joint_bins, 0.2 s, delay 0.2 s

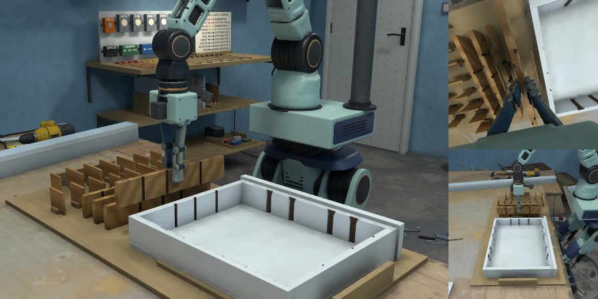R joints -5 27 -8 118 7 35 -7, 456 -11 901, 1 0 -100, 2 100 0, 12. Torso joints 368. Base. Camera 1201 867 1268, -69 -67 -26, -70 72 1

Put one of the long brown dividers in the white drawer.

108 128 131 121 126 136 154 0 128 128 128 128
